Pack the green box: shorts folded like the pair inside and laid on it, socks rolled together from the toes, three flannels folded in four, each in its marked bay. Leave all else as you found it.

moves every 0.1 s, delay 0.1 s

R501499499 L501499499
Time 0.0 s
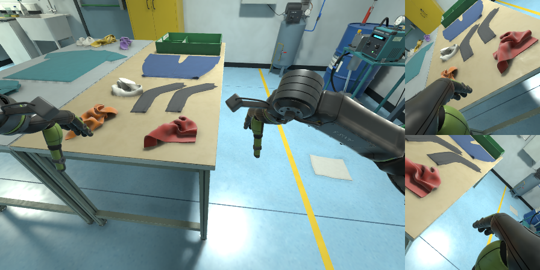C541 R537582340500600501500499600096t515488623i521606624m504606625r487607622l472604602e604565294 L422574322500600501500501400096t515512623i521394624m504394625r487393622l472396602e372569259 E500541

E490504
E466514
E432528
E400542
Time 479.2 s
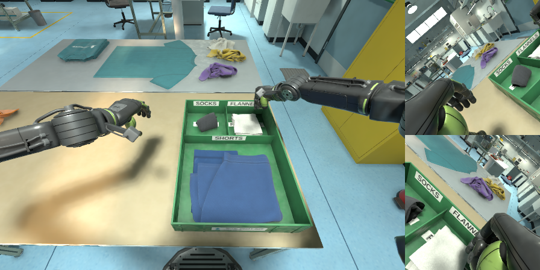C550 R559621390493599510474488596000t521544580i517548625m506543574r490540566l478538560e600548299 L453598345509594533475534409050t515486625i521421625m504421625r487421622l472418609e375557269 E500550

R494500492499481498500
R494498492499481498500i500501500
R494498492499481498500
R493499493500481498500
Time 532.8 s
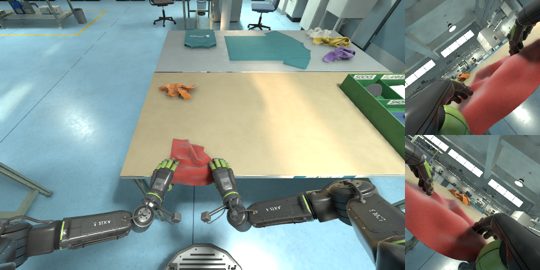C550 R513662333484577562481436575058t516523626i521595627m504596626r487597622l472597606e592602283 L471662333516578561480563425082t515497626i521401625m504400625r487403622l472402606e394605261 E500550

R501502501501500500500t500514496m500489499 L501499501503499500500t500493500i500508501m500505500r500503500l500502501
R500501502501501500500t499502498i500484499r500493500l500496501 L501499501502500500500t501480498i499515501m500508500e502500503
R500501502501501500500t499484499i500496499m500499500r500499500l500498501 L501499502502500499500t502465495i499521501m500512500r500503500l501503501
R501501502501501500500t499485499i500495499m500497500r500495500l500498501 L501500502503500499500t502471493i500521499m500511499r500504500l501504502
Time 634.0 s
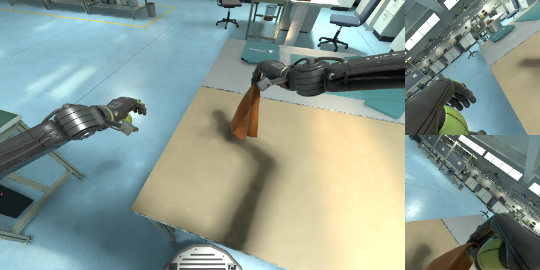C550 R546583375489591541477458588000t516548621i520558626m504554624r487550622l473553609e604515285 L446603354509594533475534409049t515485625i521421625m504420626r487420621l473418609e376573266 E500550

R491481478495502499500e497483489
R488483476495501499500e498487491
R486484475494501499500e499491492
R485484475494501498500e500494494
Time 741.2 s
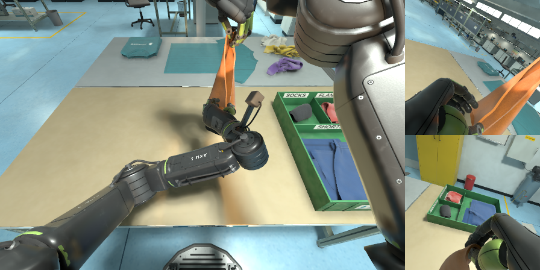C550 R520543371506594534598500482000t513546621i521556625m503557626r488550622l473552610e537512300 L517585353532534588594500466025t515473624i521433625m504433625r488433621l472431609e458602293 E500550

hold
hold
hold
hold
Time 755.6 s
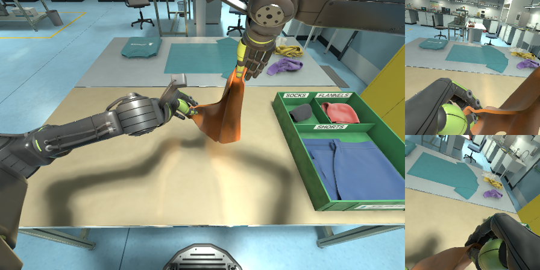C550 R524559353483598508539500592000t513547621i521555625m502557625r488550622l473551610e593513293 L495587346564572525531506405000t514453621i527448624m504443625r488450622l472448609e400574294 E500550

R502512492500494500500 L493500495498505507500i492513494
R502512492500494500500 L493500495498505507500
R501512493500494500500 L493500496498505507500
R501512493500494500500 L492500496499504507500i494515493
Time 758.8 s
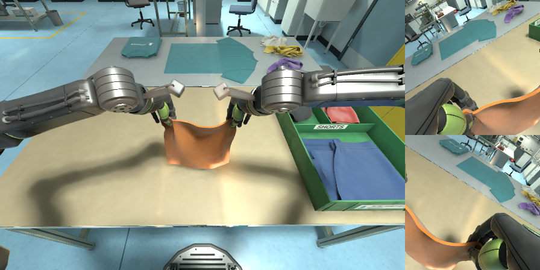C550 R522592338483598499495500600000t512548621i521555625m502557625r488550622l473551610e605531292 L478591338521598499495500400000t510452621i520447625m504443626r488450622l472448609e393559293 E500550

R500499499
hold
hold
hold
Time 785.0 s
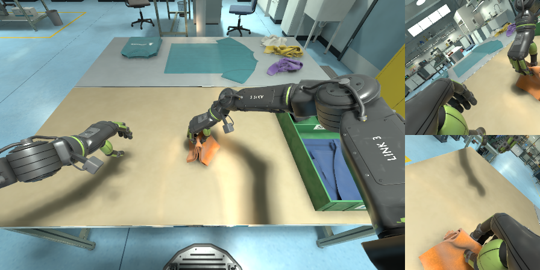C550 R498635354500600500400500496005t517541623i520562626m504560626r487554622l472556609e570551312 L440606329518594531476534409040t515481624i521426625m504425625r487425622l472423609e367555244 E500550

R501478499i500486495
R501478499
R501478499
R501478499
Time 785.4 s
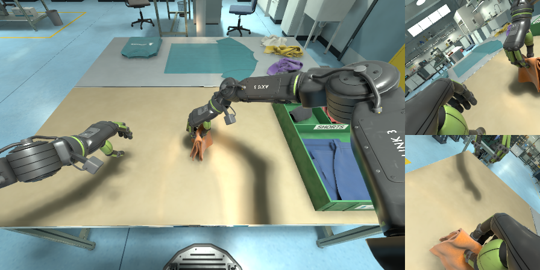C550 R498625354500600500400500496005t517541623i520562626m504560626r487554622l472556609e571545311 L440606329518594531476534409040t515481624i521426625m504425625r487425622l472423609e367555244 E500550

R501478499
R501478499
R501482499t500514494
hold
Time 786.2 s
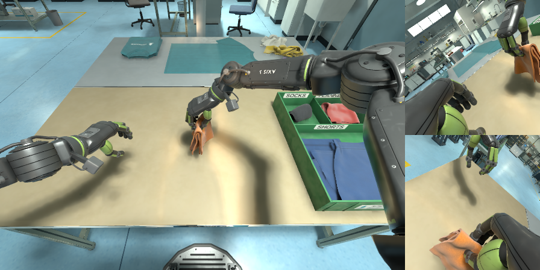C550 R498613354500600500400500496005t517541623i521561626m504560626r487554622l472556609e573538310 L440606329518594531476534409040t515481624i521426625m504425625r487425622l472423609e367555244 E500550

hold
hold
hold
hold
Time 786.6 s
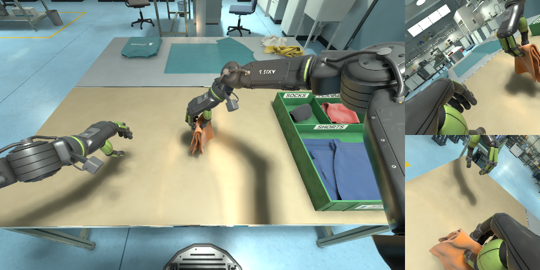C550 R498613354500600500400500496005t517541623i521561626m504560626r487554622l472556609e573538310 L440606329518594531476534409040t515481624i521426625m504425625r487425622l472423609e367555244 E500550

hold
hold
hold
hold
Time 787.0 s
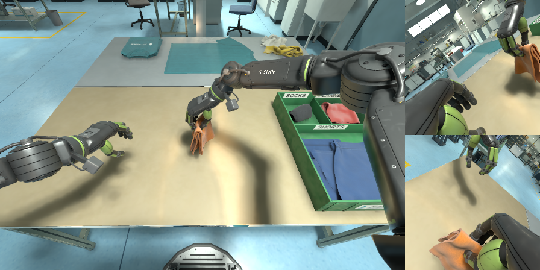C550 R498613354500600500400500496005t517541623i521561626m504560626r487554622l472556609e573538310 L440606329518594531476534409040t515481624i521426625m504425625r487425622l472423609e367555244 E500550

hold
hold
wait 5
R508498500501505502500
R516497501501510503500
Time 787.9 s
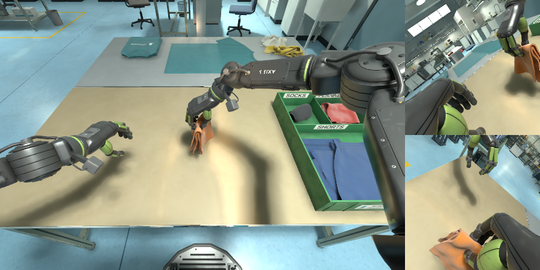C550 R498613354500600500400500497005t517541623i521561626m504560626r487554622l472556609e573538310 L440606329518594531476534409040t515481624i521426625m504425625r487425622l472423609e367555244 E500550

R520496501501512504500
R519496500502512504500
R518496501502512504500
R518496501502512503500
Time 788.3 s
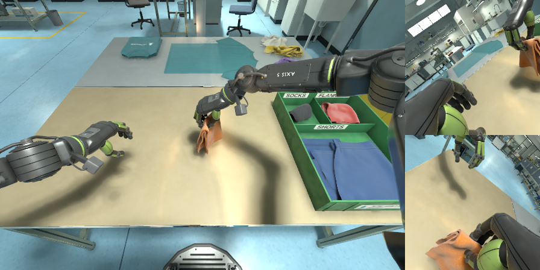C550 R505612355494600503401494514005t516541623i521561626m504560626r487554622l472556609e581535307 L440605329518594531476534409040t515481624i521426625m504425625r487425622l472423609e367555244 E500550

R518497501501512503500
R518497501501512504500 L501499499
R518497501502513504500
R518496501502513504500
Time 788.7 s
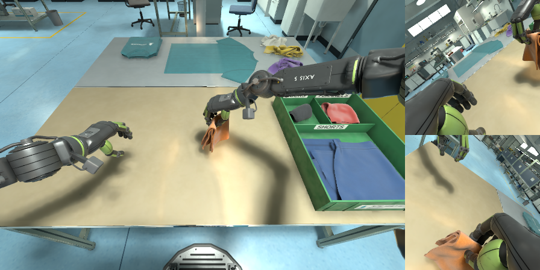C550 R512611356489599506406488532005t516540622i521561626m504560626r487554622l472556609e589532303 L440606329518594531476534409040t515481624i521426625m504425625r487425622l472423609e367555244 E500550

R518496501501512504500
R519496501501512503500
R518497502502512503500
R518497501502512504500
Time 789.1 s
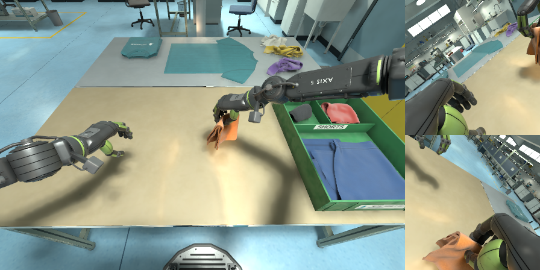C550 R519610358486598511414482548005t515540622i521561626m504560626r487554622l472556609e594528299 L440606329518594531476534409040t515481624i521426625m504425625r487425622l472423609e367555244 E500550

R518497501501512504500
R518496501501512503500
R518496501502512503500
R516496501502512503500
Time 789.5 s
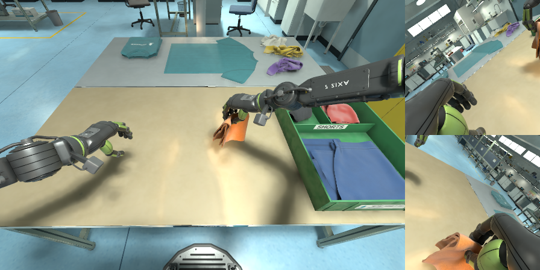C550 R527609359483597516425477562005t515540622i521561626m504561626r487554622l472556609e598524295 L440606329518594531476534409040t515481624i521426625m504425625r487425622l472423609e367555244 E500550

R512496501501510502500e505497495
R508497501500507500500e505501497
R507498500499507500500e504500497
R507498500499507499500e501498498
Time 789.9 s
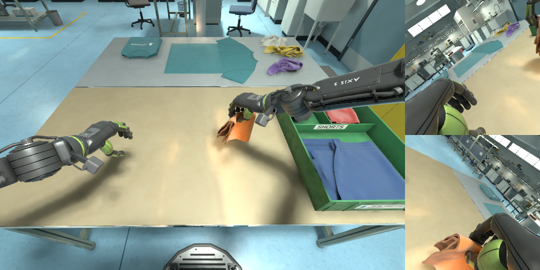C550 R531608360483597519435474571005t514540622i521561626m504561626r487554622l472556609e600522293 L440606330518594531476534409040t515481624i521426625m504425625r487425622l472423609e367555244 E500550

R507497500499507499500e500496498
R509495501498510499500e500495498
R511495501498512499500e500494497
R511494501498513499500e499494497
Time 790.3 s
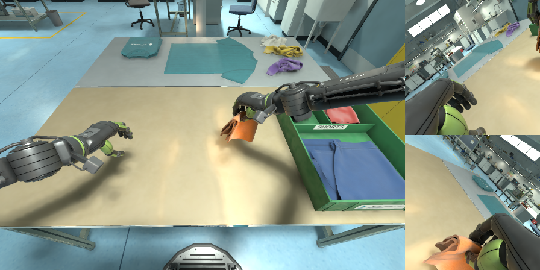C550 R535607361486597519444477580005t514540622i521561626m504561626r487554622l472556609e600520292 L440606329518594531476534409040t515481624i521426625m504425625r487425622l472423609e367555244 E500550

R512495502498513499500e498494498
R512494502498513499500e498494498
R511494502498513499500e498495499
R511494502498513499500e500498499
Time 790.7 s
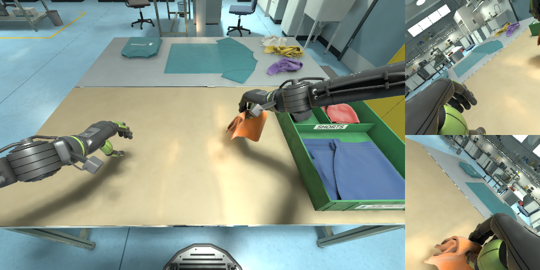C550 R540605362491598518461480590005t514540622i521560626m504561626r487554622l472556609e600518291 L440605329518594531476534409040t515481624i521426625m504425625r487425622l472423609e367555244 E500550

R511494502498513499500e502500499
R512495502497513499500e503503499
R512495502498513499500e503504500
R512495502498513499500e503505500
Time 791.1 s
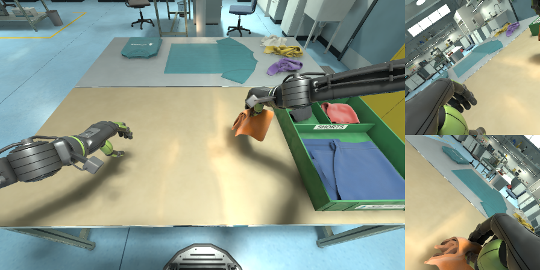C550 R544603363496599515479484596005t513540622i521560626m504561626r487554622l472556609e601518290 L440606329518594530476534409040t515481624i521426625m504425625r487425622l472423609e367555244 E500550

R511495502498513499500e503506501
R511495502498513499500e504508501
R510495501498511499500e503506501
hold
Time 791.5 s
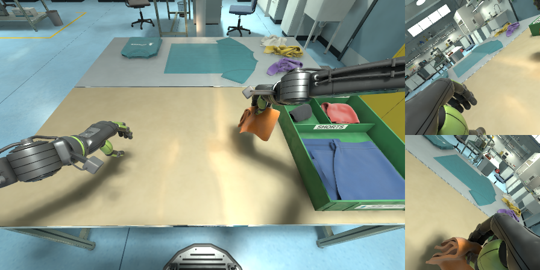C550 R549601364499599513497487599005t513540622i521560626m504561626r487554622l472556609e603520290 L440606329518594531476534409040t515481624i521426625m504425625r487425622l472423609e367555244 E500550

R502498500500502500500
R500499499
hold
hold
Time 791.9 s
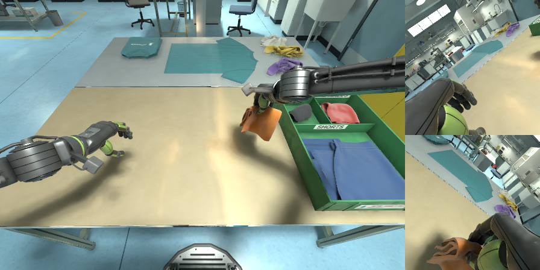C550 R550601364500599512501488599005t513540623i521560626m504561626r487554622l472556609e603521290 L440606329518594531476534409040t515481624i521426625m504425625r487425622l472423609e367555244 E500550

hold
hold
B500497500
B500490500
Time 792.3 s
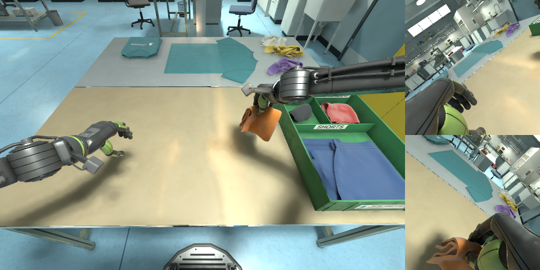C550 R550601364500599512500488599005t513540623i521560626m504561626r487554622l472556609e603521290 L440606329518594531476534409040t515481624i521426625m504425625r487425622l472423609e367555244 E500550

B500480500
B499471501
B499463501
B499456501
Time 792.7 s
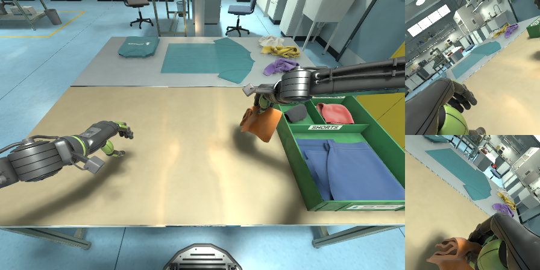C550 R551601364500599512500488599005t513540623i521560626m504561626r487554622l472556609e603521289 L441606329518594530476534409040t515481624i521426625m504425625r487425622l472423609e367555245 E500550

B499449501
B499444501
B499440502
B499437502
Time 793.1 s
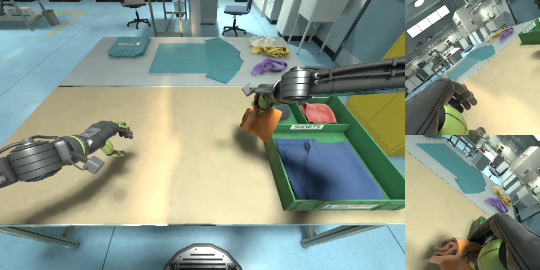C550 R550601364500599512500488599005t513540623i521560626m504561626r487554622l472556609e601521290 L440606330518594531476534409040t515481624i521426625m504425625r487425622l472423609e364555245 E500550

B499435501
B499434501
B499435502
B499436502
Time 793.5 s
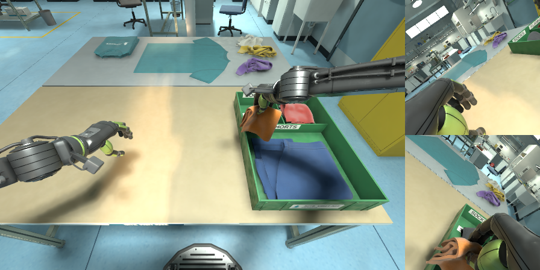C550 R550601364500599512500488599005t513540623i521560626m504561626r487554622l472556609e600521290 L440606329518594531476534409040t515481624i521426625m504425625r487425622l472423609e363555245 E500550

B499440501
B499444501
B499449501
B499455501
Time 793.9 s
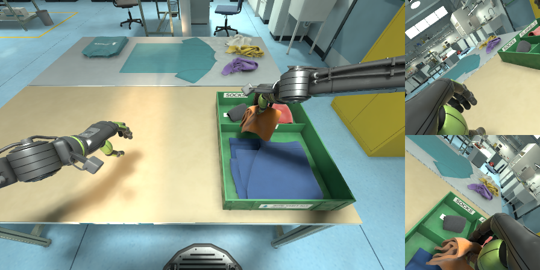C550 R550601364500599512500488599005t513540623i521560626m504561626r487554622l472556609e600521290 L439605329517594531476534409040t515481624i521426625m504425625r487425622l472423609e363555244 E500550

B499463501
B499471501
B500479501
B500488500
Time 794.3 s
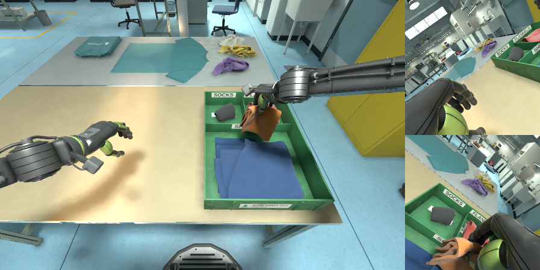C550 R549601364500599512500488599005t513540623i521560626m504561626r487554622l472556609e601521290 L439605329517594531476534409040t515481624i521426625m504425625r487425622l472423609e364555244 E500550

B501493500
B507489500
B516476501
B524464501
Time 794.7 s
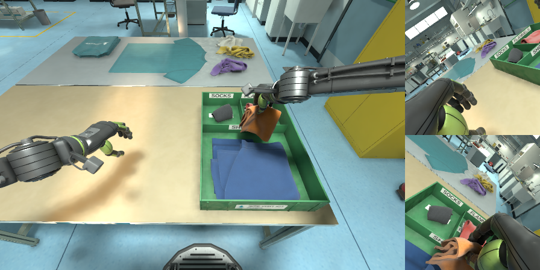C550 R550600365501599513500487599005t513540623i521560626m504561626r487554622l472556609e604521291 L440606330518593531476535409040t515481624i521426625m504425625r487425622l472423609e368555245 E500550

B527458501
B527459500
B522466500
B514479501
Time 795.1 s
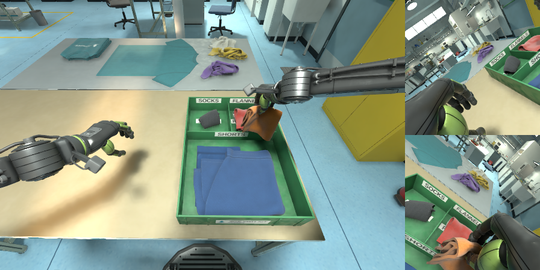C550 R551601364500599512501488599005t513540623i521560626m504561626r487554622l472556609e603521289 L440605330517594530475534409040t515481624i521426625m504425625r487425622l472423609e366555245 E500550

hold
hold
hold
hold
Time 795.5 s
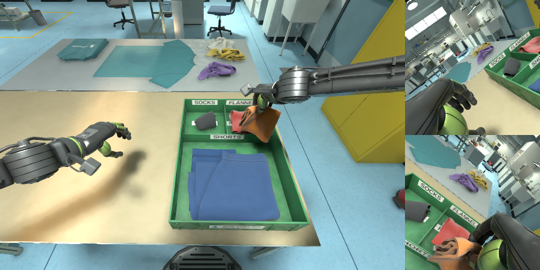C550 R549600364500599513500487599005t513540623i521560626m504561626r487554622l472556609e603521290 L439605329518593531476534409040t515481624i521426625m504425625r487425622l472423609e367554243 E500550

hold
hold
hold
hold
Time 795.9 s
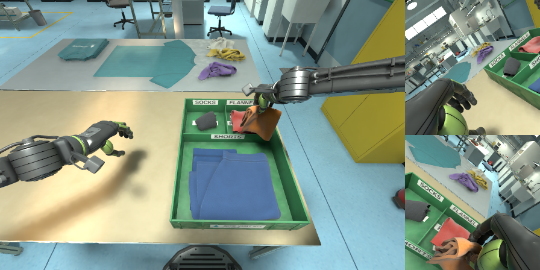C550 R550601364500599512500488599005t513540623i521560626m504561626r487554622l472556609e603521290 L440606330517594530476534409040t515481624i521426625m504425625r487425622l472423609e367555244 E500550

hold
hold
hold
hold
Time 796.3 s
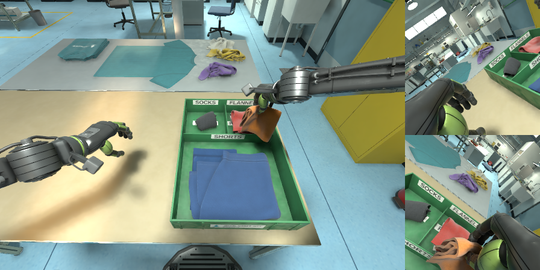C550 R550600364500599512500488599005t513540623i521560626m504561626r487554622l472556609e603521290 L440605329518594531476534409040t515481624i521426625m504425625r487425622l472423609e367555244 E500550

hold
hold
hold
hold
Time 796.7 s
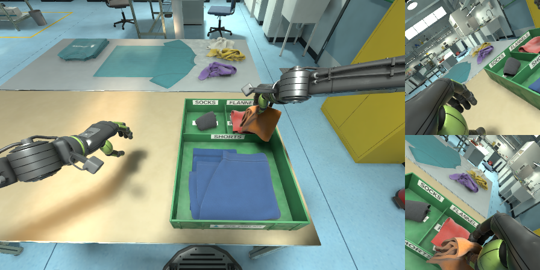C550 R550601364500599512500488599005t513540623i521560626m504561626r487554622l472556609e603521290 L440606329518594530476534409040t515481624i521426625m504425625r487425622l472423609e367555244 E500550

hold
R502509498e504511502
R504519497499501500500e508522504
R506524496e509527504
R506523497e508526503
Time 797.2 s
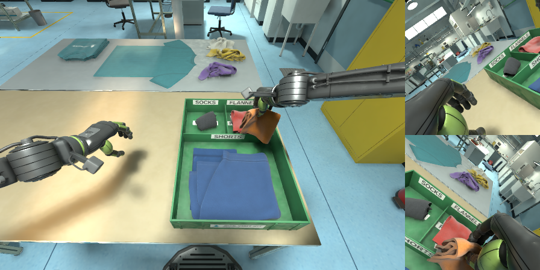C550 R551605364500599512501488599005t513540623i521560626m504561626r487554622l472556609e605526291 L440606330518594531476534409040t515481624i521426625m504425625r487425622l472423609e367555244 E500550

R505523496500501500500e507526502
R504521497e507525501
R502514503e502519503
R502506509499500500500e497511505
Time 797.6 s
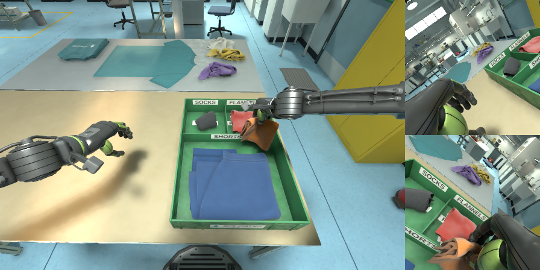C550 R552615363500599511502489599005t513540623i521560626m504561626r487554622l472556609e608537291 L440605329518594531476534409040t515481624i521426625m504425625r487425622l472423609e367555244 E500550

R501503512e496508505
R501503512e496508505
R500503512
R501503512
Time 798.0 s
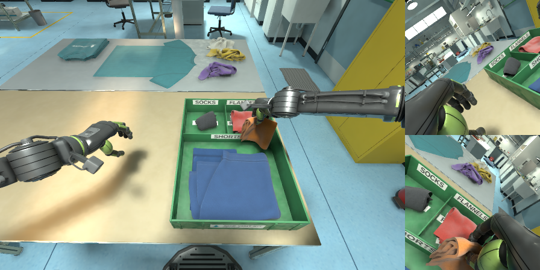C550 R553617367501600510502490600005t513540623i521560626m504561626r487554622l472556609e607541293 L440605329518594531476534409040t515481624i521426625m504425625r487425622l472423609e367555244 E500550

R501503512500501501500
R501503512
R501503511499500500500
R501502511
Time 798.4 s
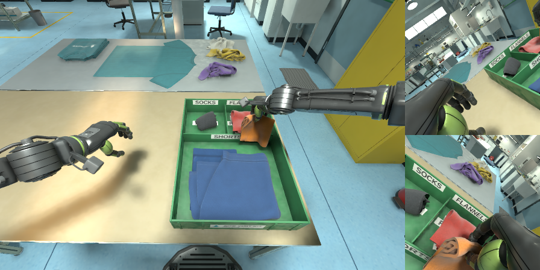C550 R553620373500600509503491600005t513540623i521560626m504561626r487554622l472556609e604543296 L440606329518594531476534409040t515481624i521426625m504425625r487425622l472423609e367555244 E500550

R501502510
R500503510
R501503510
R501503511500500500500
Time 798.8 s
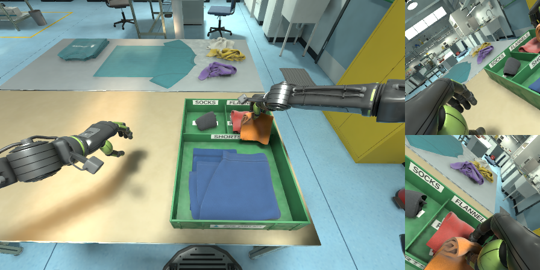C550 R553621378500600508502492600005t513540623i521560626m504561626r487554622l472556609e601544298 L440606329518594531476534409040t515481624i521426625m504425625r487425622l472423609e367555244 E500550

R501502511
R501503510499500500500
R501503510e489501507
R501504510
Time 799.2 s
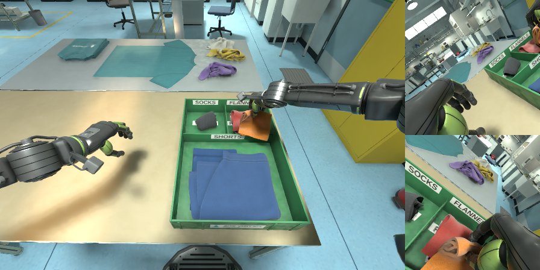C550 R553623383500600507502493600005t513539623i521560626m504561626r487554622l472556609e598545301 L440606329518594531476534409040t515481624i521426625m504425625r487425622l472423609e367555244 E500550

R501503509
R501504508
R501504509500501500500
R500504509499500500500
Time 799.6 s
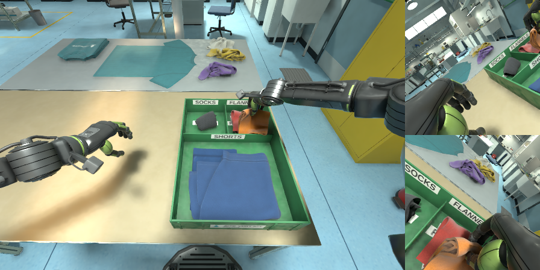C550 R553625387500600507502493600005t513539623i521560626m504561626r487554622l472556609e594546303 L440605329518594531476534409040t515481624i521426625m504425625r487425622l472423609e367555244 E500550

R500504509
R501503509
R501504508
R501505508
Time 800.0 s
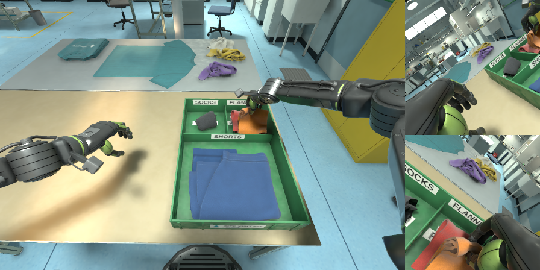C550 R553627391500600506502494600005t513539623i521560626m504561626r487554622l472556609e590549305 L440605329518594531476534409040t515481624i521426625m504425625r487425622l472423609e367555244 E500550

R500505507499500500500
R501505507
R501505507
R501505507
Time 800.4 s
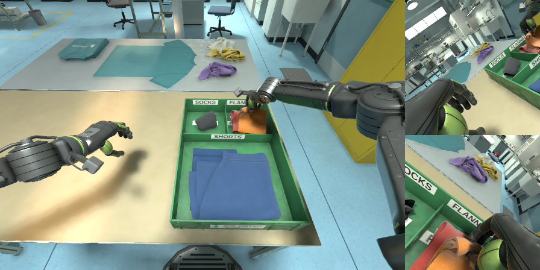C550 R553630395500600504502496600005t513539623i521560626m504561626r487554622l472556609e587552307 L440605329518594531476534409040t515481624i521426625m504425625r487425622l472423609e367555244 E500550

R501505507
R500505506
R501503503500501501500
hold
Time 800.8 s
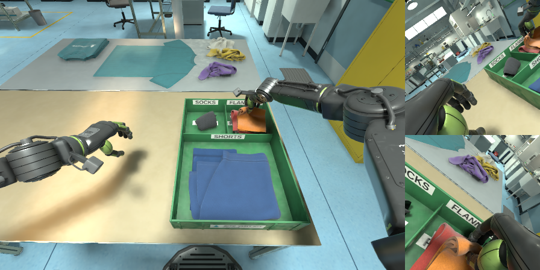C550 R554633399500600504502496600005t513539623i521560626m504561626r487554622l472556609e583556308 L440605329518594531476534409040t515481624i521426625m504425625r487425622l472423609e367555244 E500550

R501498499500500500500
hold
hold
R500501503
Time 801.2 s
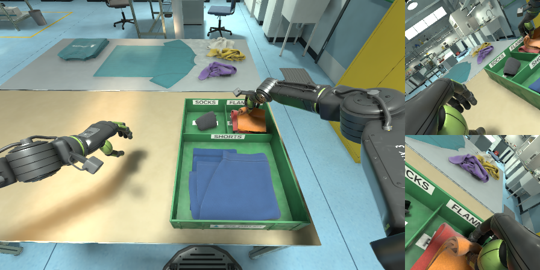C550 R554633399500600504502496600005t513539623i521560626m504561626r487554622l472556609e583557308 L440605329518594531476534409040t515481624i521426625m504425625r487425622l472423609e367555244 E500550

R500503506499500500500
R500505507
R500505506499500500500
R501504505499500500500
